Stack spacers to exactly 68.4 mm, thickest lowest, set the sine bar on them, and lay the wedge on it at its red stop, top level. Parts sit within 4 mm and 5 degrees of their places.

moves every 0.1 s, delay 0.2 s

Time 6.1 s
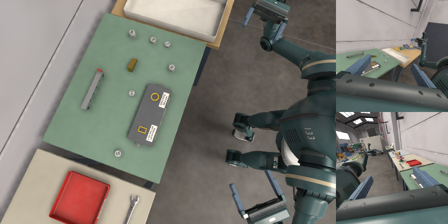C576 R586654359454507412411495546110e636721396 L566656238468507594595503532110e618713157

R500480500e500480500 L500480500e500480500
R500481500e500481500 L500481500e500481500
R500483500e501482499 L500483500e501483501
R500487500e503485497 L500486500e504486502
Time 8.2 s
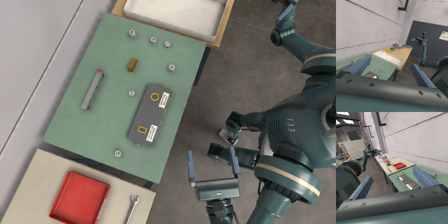C576 R584640372431507428427495568110e642706394 L531642262495507600600503505110e560698170

B511507480
hold
hold
hold
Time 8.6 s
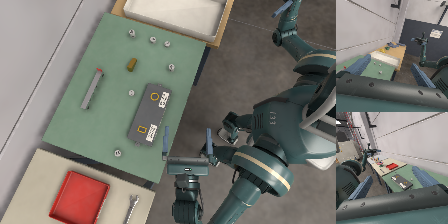C576 R583641378424507436436495576110e644706393 L518642274506507600600502493110e537698179

hold
hold
hold
hold
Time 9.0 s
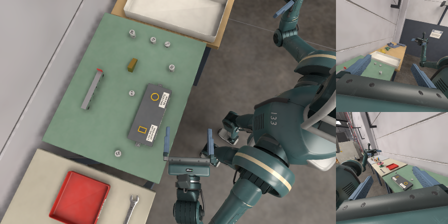C576 R584640378424507436435495576110e644706393 L519642274506507600600503494110e538698179

R495506500500500500460
R490513499500500500460
R484521499501501499460
R480527499501502498460
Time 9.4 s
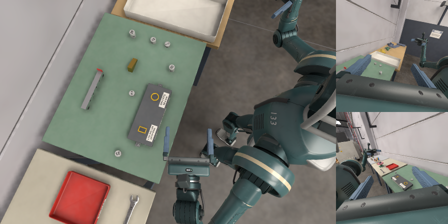C576 R583642378424507436435495576103e644707392 L519642274506507600600503494110e538698179

R475535498502503497500
R471541498503504495500
R469543498504505494500e499516486
R468543499504505494500e498515486
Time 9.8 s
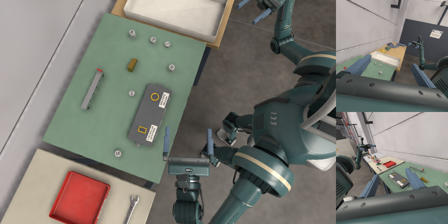C576 R573655377422511439438496578067e644713388 L519642274506507600600503494110e538698179

R469543499504505494500e499513487
R469544499503506493500e500512488
R469543499503506493500e499511489
R470543499504506493500e497509489
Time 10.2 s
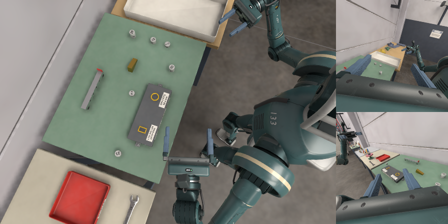C576 R559674376419521445444497582059e643720382 L519642274506507600600503494110e538698179

R470543499503505493500
R470543499503505494500
R470543499503506494500
R470543499503506493500
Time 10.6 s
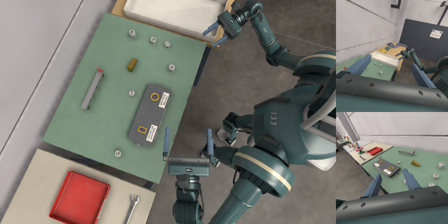C576 R546692376418531453450499587059e642724377 L519642274506507600600503494110e538698179

R470543499503506493500e487507489
R470542499503506493500
R470542498502506493500
R471542499502506494500
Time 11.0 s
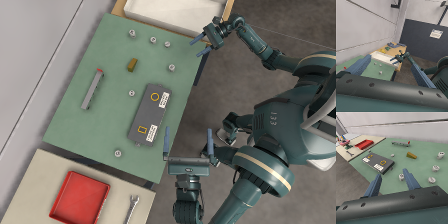C576 R533711375418541461457500590059e638727372 L519642274506507600600503494110e538698179

R471542499502505494500
R472541499502504495500
R476535498502503496500e483502488
R481529498501502498500
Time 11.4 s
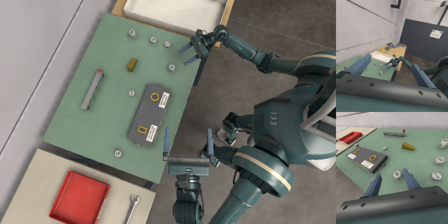C576 R519729375419550469464501593059e631728368 L519642274506507600600503494110e538698179

R487521498
R492515499
R496508499
hold
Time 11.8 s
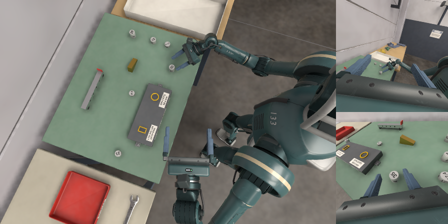C576 R512741374420552471466501594059e625729364 L519642274506507600600503494110e538698179

hold
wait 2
R497505500
R494512499499500500500
R491517497
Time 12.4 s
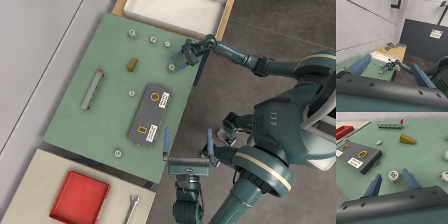C576 R511742374420552471467501594059e624729364 L519642274506507600600503494110e538698179

R490520497500501501486
R492516497
R495511498500500500500
R498505499
